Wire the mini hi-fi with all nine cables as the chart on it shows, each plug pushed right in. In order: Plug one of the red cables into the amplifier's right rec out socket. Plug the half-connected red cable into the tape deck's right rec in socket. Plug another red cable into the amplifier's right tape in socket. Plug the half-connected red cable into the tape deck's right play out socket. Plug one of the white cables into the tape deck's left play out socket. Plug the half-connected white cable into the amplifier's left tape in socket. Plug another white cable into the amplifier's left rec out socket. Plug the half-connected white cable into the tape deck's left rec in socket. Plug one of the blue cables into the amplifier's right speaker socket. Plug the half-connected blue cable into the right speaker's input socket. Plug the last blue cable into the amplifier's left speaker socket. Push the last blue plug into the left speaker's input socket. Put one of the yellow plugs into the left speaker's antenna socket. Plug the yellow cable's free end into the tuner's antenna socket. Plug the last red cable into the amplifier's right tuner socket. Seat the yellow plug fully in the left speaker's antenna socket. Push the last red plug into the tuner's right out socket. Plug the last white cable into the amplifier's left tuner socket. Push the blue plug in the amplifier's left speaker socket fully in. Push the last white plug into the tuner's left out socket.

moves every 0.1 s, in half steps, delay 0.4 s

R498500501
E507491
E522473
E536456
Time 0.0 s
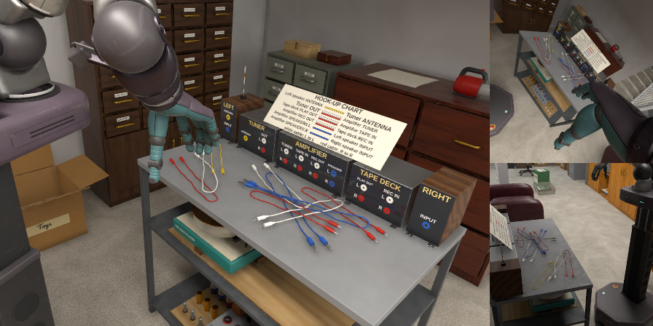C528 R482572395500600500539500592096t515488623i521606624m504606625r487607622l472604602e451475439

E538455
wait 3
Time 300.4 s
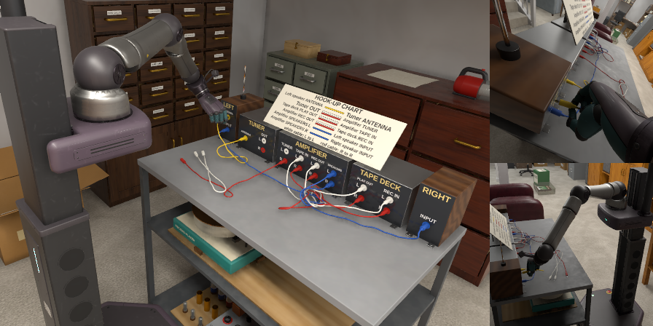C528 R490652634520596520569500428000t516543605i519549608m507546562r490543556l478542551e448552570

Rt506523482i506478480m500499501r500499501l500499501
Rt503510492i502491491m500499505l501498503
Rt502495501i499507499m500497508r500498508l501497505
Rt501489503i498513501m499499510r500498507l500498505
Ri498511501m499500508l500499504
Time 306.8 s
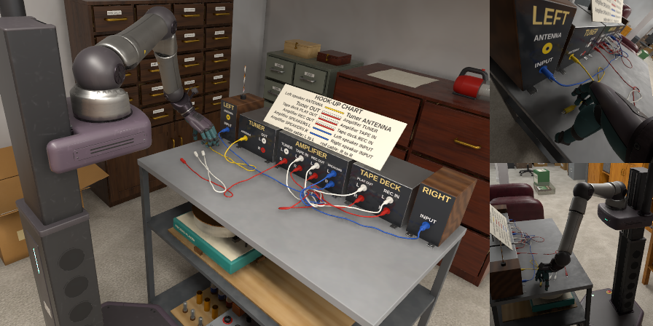C528 R476668624509598519590500455088t517493624i519602625m502590625r487584623l477571609e443547571

R500492497
R500484497
R500470497
R500456497
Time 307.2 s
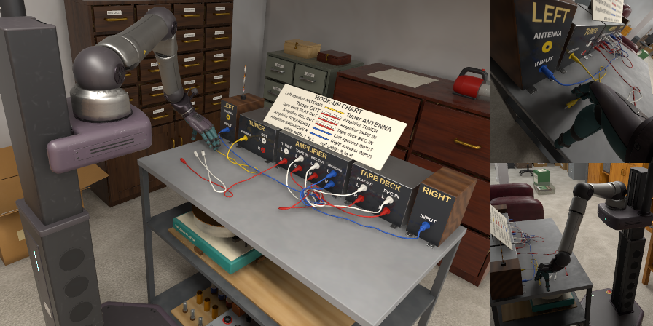C528 R476668624509598519590500455096t515488623i521606624m504607626r488606622l473600604e443548571

R500442497
R500434497
R500438497
R500446497
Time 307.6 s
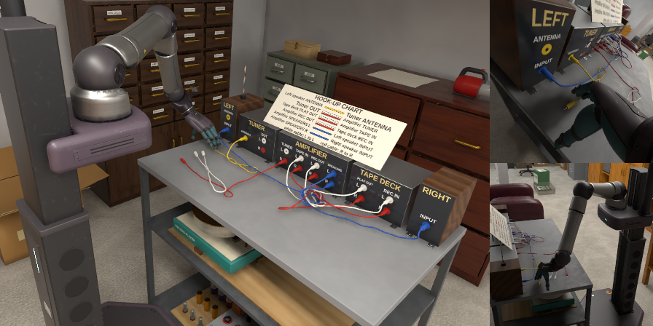C528 R476666624509598519590500455096t515488623i521606624m504607626r488607622l472603603e443546570

R500460497
R500474497
R500486497
hold
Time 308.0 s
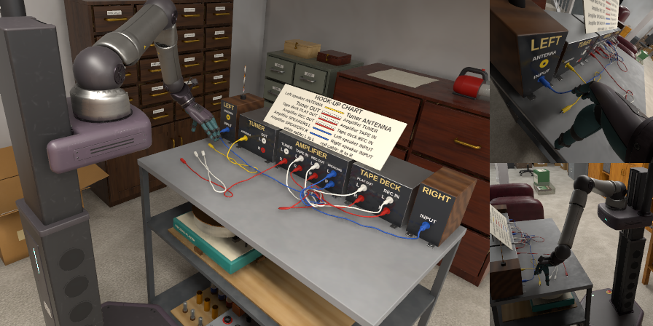C528 R476657624509598519590500455096t515488623i521606624m504607626r488607622l472603603e444538568

hold
hold
hold
Ri499500500m500491500r500497500
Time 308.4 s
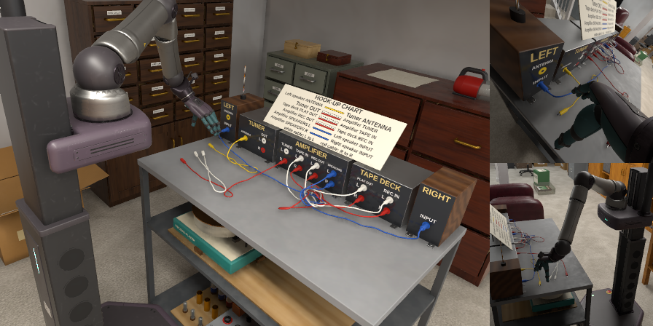C528 R476652624509598519590500455096t515488623i521606624m504607626r488607622l472603603e444535567

Ri497500500m500464492r500475500l501491504
Ri495500500m501444471r501445483l503462504
Ri495500500m502452455r502442458l507440483
Rm501476464r502464451l505451457
Rr502489467l504478457
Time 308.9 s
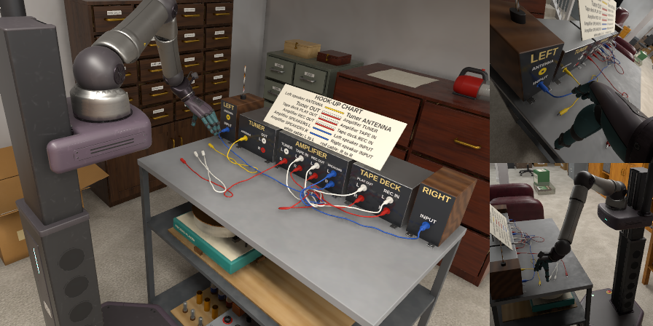C528 R476652624509598519590500455096t515488623i521606624m504600626r488604622l472603603e444535567

Rm501498493
Rm500500495r500500497
Rm500500496r500501496l500501496
Rt500506501i500494501
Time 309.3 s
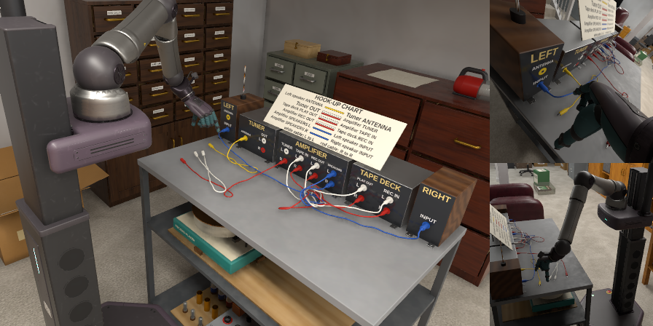C528 R476652624509598519590500455072t515488623i515605624m506544581r490540576l479538576e444535567

R503496494501496499500t500516501i500483498
R507496490501490499500t500515499i500484497l500500499
R517496480501478499500t500512494i500485488e497476492
R528496471504466498500t500511487i501487485
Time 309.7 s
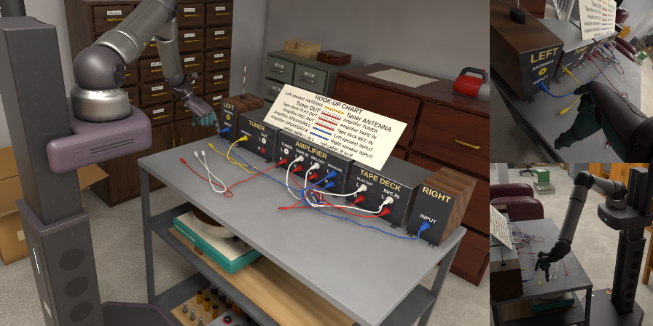C528 R476652624509598519590500455071t515488623i515605624m506543575r490540568l479539561e444535567

R533498465504448498500t501510485i501489488
R536502462504434498500t501512489i501491495
R532506464504424498500t501512494i501494499
R529510467503422500500t501510498i501495500e487474490
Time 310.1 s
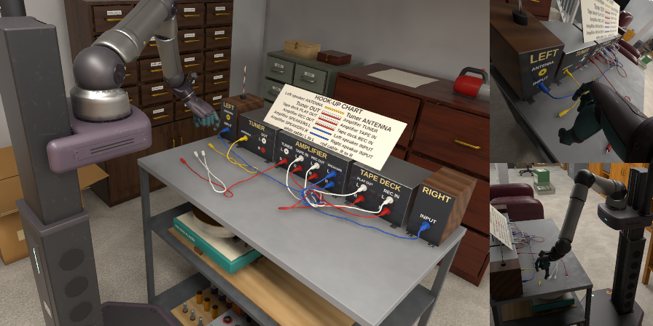C528 R477652623509598520592500460044t515505622i515585619m506543575r491540566l479539560e444533566

R522514468501424501500t501508499i501495500
R518518470500430503500t500501500i500499500
R514520474500436503500t500504498i501490496m500500498r500500498l500500498
R514522480501444501500t501500500i500498500m500500499r499500500l501500500
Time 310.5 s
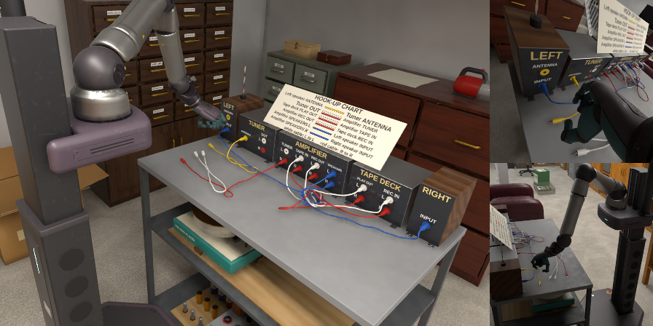C528 R483652618502597524600499496020t516522607i517571608m506543575r491540566l479539560e444526563

R510522487501456501500t500501500i500499500
R505520491503470500500t501510497i502491497m500501499r500500499l500500499
R501516496503482500500t500501500i500501501m500500501r501500500l500500501
Rt500498501m500500501r500500501l500500501
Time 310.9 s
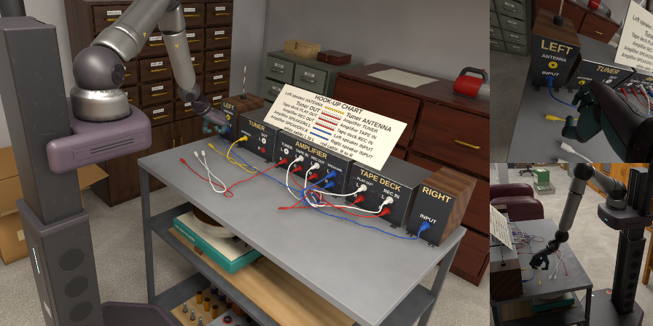C528 R485655615493597524596500530013t517527606i517566607m506543574r491541566l479539559e448524561

Rr500500501l500500501
hold
hold
hold
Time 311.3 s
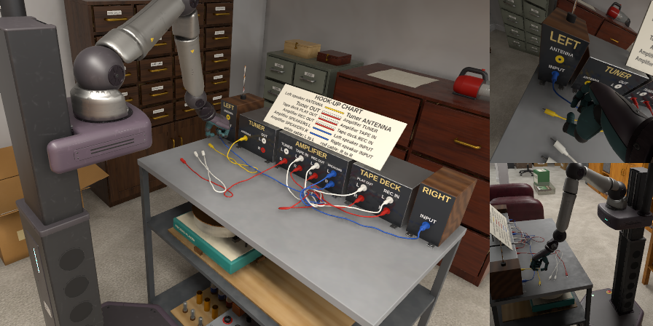C528 R486659613488597522587500548006t518532605i519562607m506543574r491540566l479539559e461526556

R496498507
R489502520
R477512536
R471526544500502500500
R475546537
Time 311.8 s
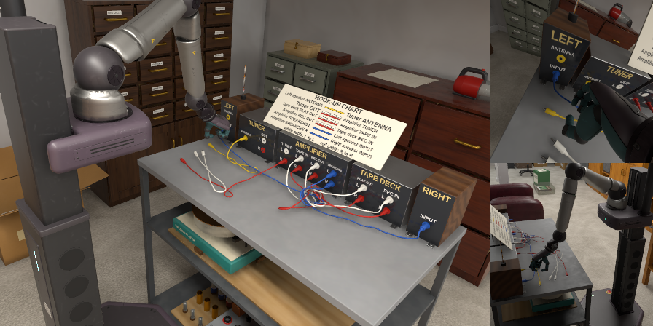C528 R486659613488597523587500549011t517528606i518565608m506543574r490540566l479539560e463527556

R485564524
R495568509
R499562501
R497546497
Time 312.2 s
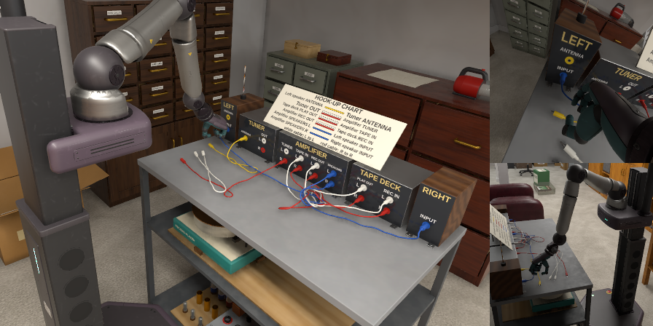C528 R484661618488597523587500549011t517528606i518565608m506543574r490540566l479539560e459529559

R498530496
hold
R500506497
hold
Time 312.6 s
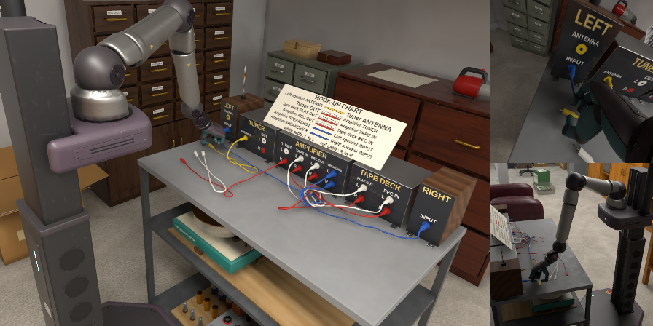C528 R482672621488597523588500548011t517528606i518566608m506543574r490540566l479539560e458539564

Ri499500500
hold
hold
hold
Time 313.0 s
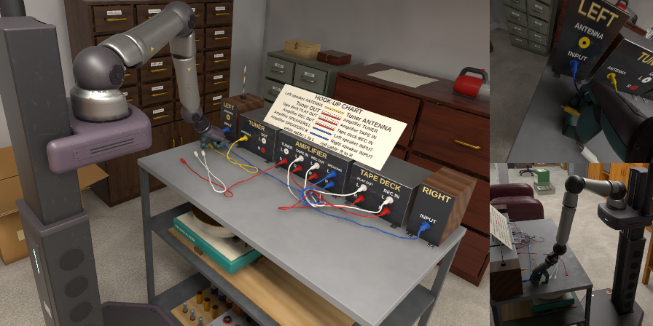C528 R482674621488597523587499548011t518528606i518566608m506543574r490540566l479539560e458542564

hold
R500506497t500504501i501495500
hold
R500508497i501495500
Rt499503500i500495500
Ri500495500
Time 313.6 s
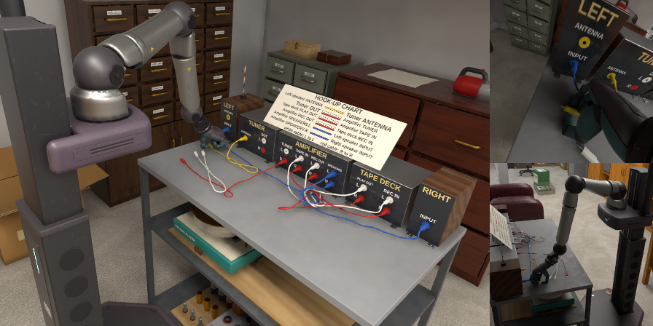C528 R482674621488597523587500548011t518529606i517566608m506543574r490540566l479539560e458542564

Rt499502501
Ri501496501
Rt500502500i500497499r500500499l500500499
Rt501509496i502491495m500500497r500500497l500500498
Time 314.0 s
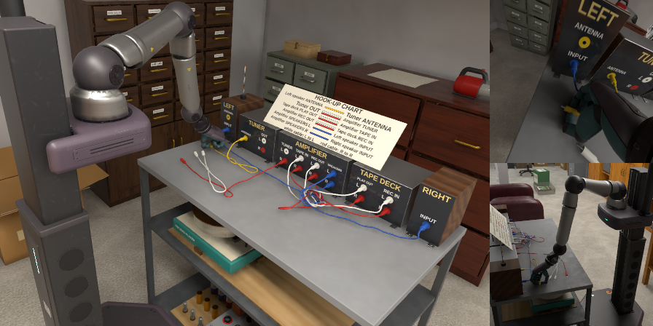C528 R482674621488597523588499548004t518533605i518559607m506543574r490540566l479539560e458542564

R498506496t502516492i503486491l501500497
R498500496t502516492i503485491m500500497r500500497
R498492496t501515493m500500497r500500497l501501497
R500486497i503486492m500500497r500500497
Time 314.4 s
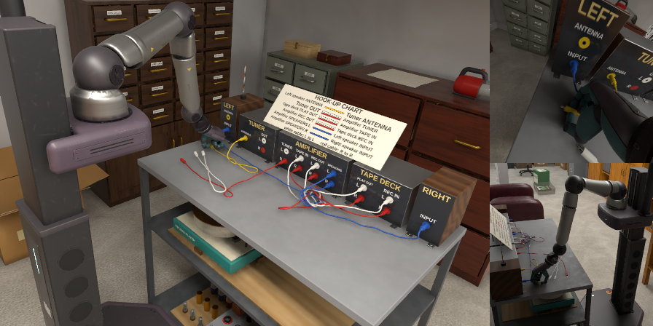C528 R482674621488597523588499548001t518534605i519557607m506543574r490540566l478539559e458543564

R499476499501502501500t501516492i503485492m500500497r500500497l500500498
R499456499503510500500t501512494i502488494m500500497r500500497l500500498
R499440499506520500500t501508497i502492497m500500497l500501498
R497428500510538498500i501492496m500500497r500501497l500501498e451448502
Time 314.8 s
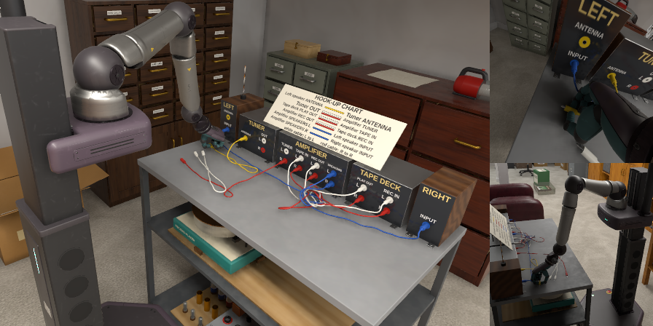C528 R482674621488597523588499548000t518535605i519556607m506543570r490540562l479539556e458542564

R497428500516554498500m500500497l500501498e438454507
R494438500518566495500t501509496i500491495m500501498e431468511
R496448499520572491500t502511495i501489494r499501499l500501499
R494458497518574490500t502513494i502488493m500501499
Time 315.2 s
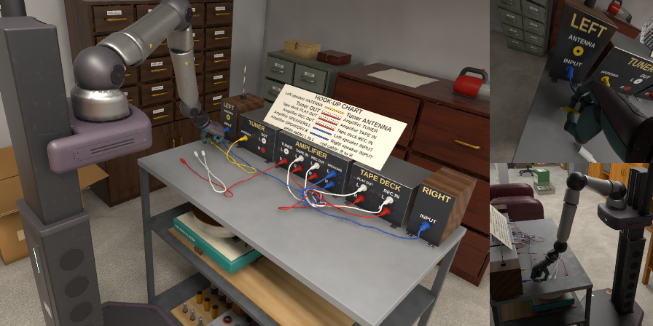C528 R482668621489596525590499543000t517535606i521556608m506543566r491540558l479540553e456538564

R494462500515576490500t502514492i502487491r499502499
R492464500511578491500t502516491i503485490
R493462502507580493500t503517490i504484489
R492456503500580500500
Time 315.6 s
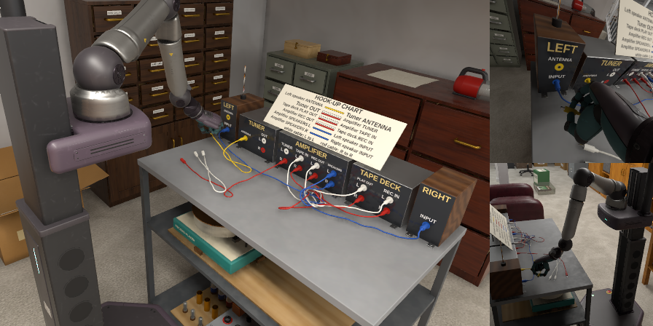C528 R482658622503593536599493509000t517535606i519555608m506544563r490542556l478541551e446531565

R492452506493578510500
R499456513488570524500
R509466522487560534500
R526488533489544531500
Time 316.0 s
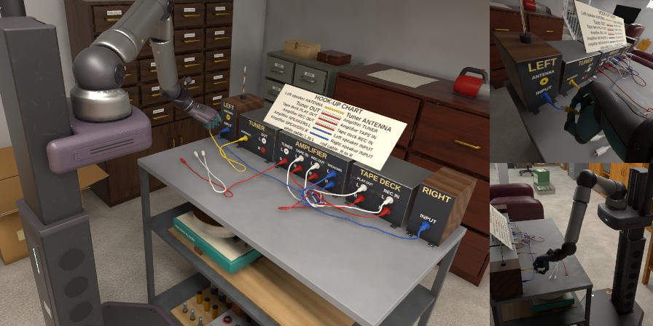C528 R482651623524590537594489467000t517535606i519555608m506545562r490543556l478542551e441533567

R535510539493528524500
R535520533496516513500
R526518522
R514510511t502515492i503485491
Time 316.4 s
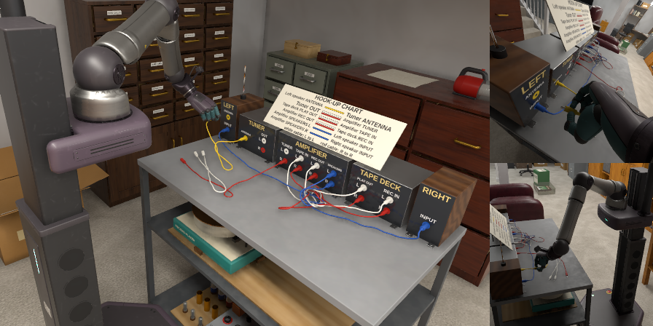C528 R482645626524594522575496435000t517535606i519555608m506545562r490543556l478542551e446536567

Rt501511495i502489494m500501500
Rt501508497i502492496
Rt501508496
hold
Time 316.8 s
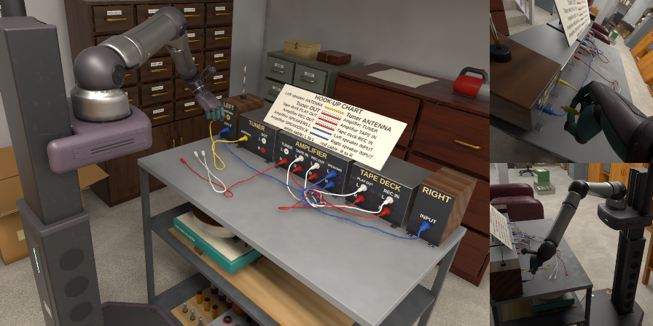C528 R487648631519597517569500428000t517535606i519555608m506545562r490543556l478542551e451546568

hold
hold
Rt502507496i499493496
Rt502506497i499494497
